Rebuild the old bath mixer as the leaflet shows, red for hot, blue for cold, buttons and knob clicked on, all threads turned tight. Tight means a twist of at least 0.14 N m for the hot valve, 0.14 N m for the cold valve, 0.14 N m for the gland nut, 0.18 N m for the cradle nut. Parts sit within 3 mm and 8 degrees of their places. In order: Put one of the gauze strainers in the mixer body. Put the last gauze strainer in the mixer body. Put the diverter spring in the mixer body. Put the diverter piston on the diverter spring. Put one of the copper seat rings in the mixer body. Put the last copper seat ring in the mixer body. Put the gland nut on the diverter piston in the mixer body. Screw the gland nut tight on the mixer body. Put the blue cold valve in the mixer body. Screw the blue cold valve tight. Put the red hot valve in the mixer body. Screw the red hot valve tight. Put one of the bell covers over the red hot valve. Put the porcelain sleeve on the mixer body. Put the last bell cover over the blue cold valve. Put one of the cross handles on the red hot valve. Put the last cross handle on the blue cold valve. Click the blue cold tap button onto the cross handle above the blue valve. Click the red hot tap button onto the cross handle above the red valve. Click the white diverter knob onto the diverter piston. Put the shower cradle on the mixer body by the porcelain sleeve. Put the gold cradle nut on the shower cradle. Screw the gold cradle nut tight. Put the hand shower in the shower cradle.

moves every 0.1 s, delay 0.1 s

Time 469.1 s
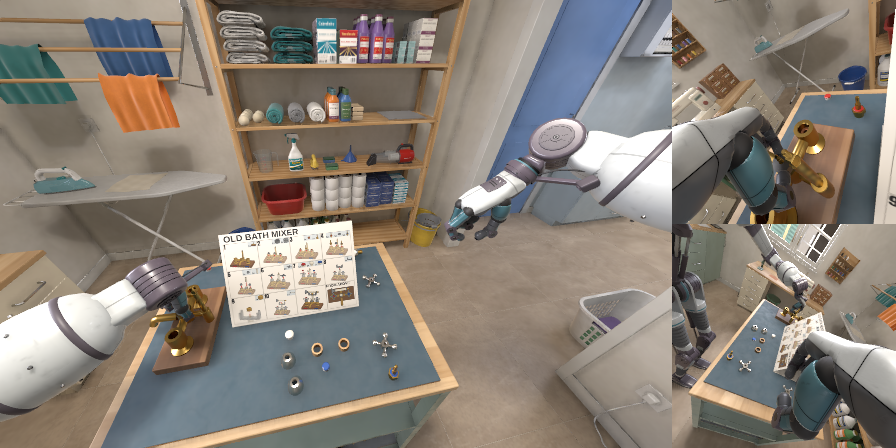C536 R583589355501600500400501496014t524534633i526582635m508554593e666546267 L386649346502600501588499452015t522468633i526418634m509446586e343596235

Lt504484494m500500496
hold
Lm500500496
hold
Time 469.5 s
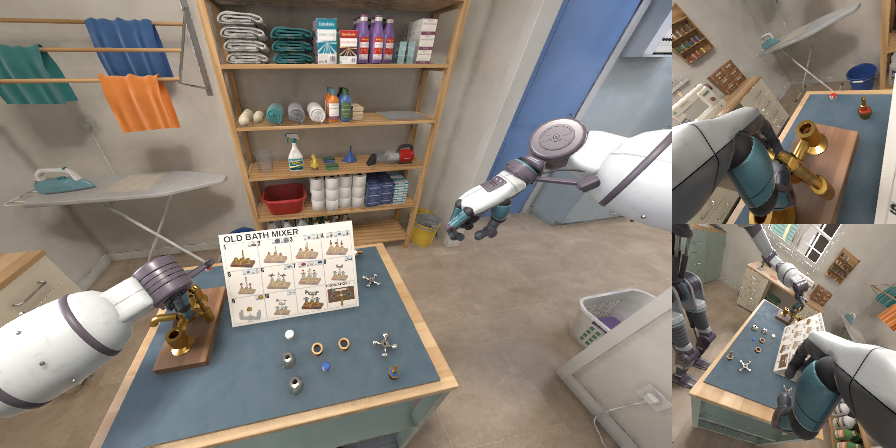C536 R583589356501600500400501496014t524534633i526582635m508554593e667546267 L386649346500600500589500455014t523467633i526418634m509446582e344598238

L499500502500510500500
L499500503500530500500m500498498
L498500504500547500500
L499500504500555499500e476455462
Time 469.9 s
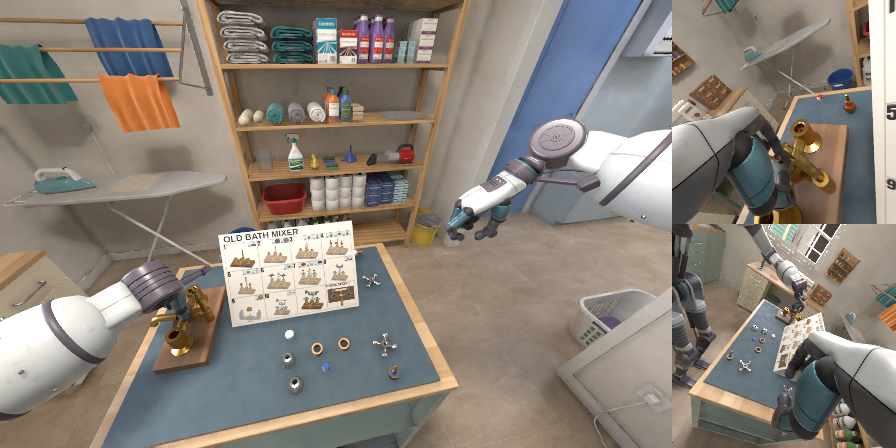C536 R583589356501600500400501496014t524534633i526582635m508554593e666546267 L386649346500600500580500440015t523467633i526418635m509445579e341595234

L499500504500554499500e480456468
L500500503500549498500
L501500503501540498500
L501499503501525498500
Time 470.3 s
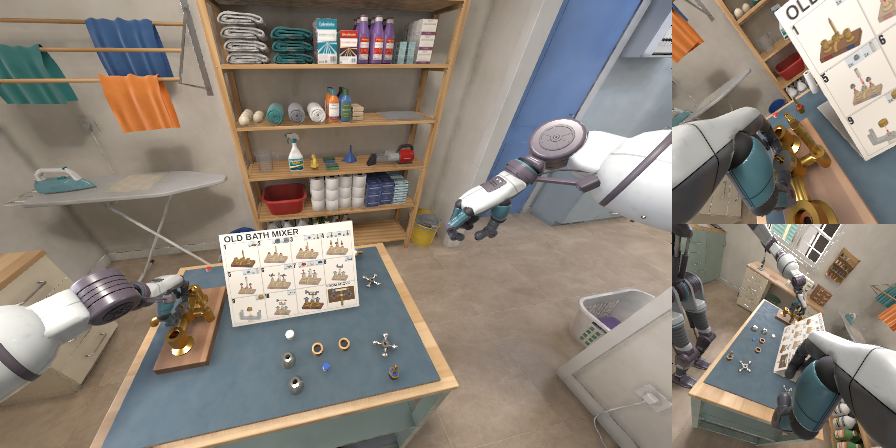C536 R583589356501600500400501496014t524534633i526582635m508554593e667546267 L385649347499600499512499401016t523467633i526418634m509444578e334579222

L501499502501511498500
hold
hold
L502500501500500500500
